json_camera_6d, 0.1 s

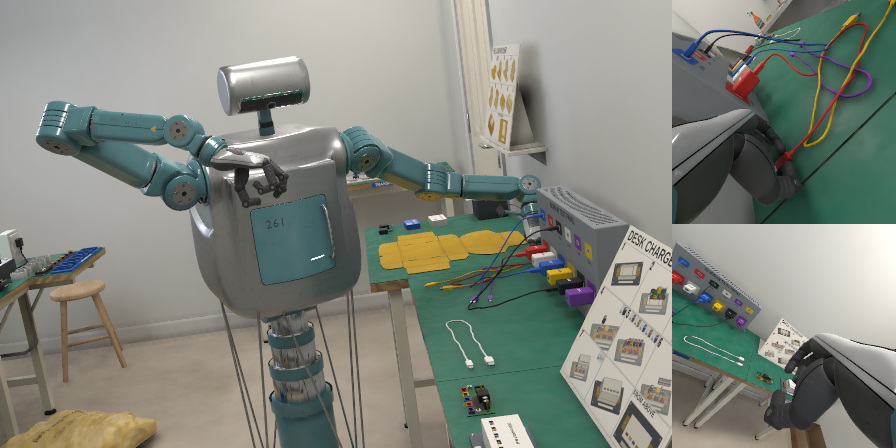R -134 -41 1579, 39 92 10, 86 -32 -39, 18, tips 17 24 106, 17 70 108, 7 44 74. L 559 114 2195, 18 96 19, 8 -21 97, 9, tips 17 -29 106, 18 -63 108, 6 -43 65. Base. Camera 1424, -15 -97 -20
{"right": {"position": [-0.134, -0.041, 1.579], "rotation": [0.325, -0.237, 0.916, 0.863, -0.321, -0.390], "gripper": 0.018, "thumb": [0.017, 0.024, 0.106], "index": [0.017, 0.070, 0.108], "middle": [0.007, 0.044, 0.074]}, "left": {"position": [0.559, 0.114, 2.195], "rotation": [-0.980, 0.159, 0.115, 0.081, -0.208, 0.975], "gripper": 0.009, "thumb": [0.017, -0.029, 0.106], "index": [0.018, -0.063, 0.108], "middle": [0.006, -0.043, 0.065]}, "base": [0.000, 0.000, 0.000]}

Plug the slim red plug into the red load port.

{"right": {"position": [-0.134, -0.041, 1.579], "rotation": [0.325, -0.237, 0.916, 0.863, -0.321, -0.390], "gripper": 0.018, "thumb": [0.016, 0.024, 0.106], "index": [0.017, 0.070, 0.108], "middle": [0.007, 0.044, 0.074]}, "left": {"position": [0.554, 0.115, 2.196], "rotation": [-0.980, 0.159, 0.115, 0.081, -0.208, 0.975], "gripper": 0.008, "thumb": [0.018, -0.031, 0.106], "index": [0.017, -0.064, 0.108], "middle": [0.006, -0.043, 0.072]}, "base": [0.000, 0.000, 0.000]}
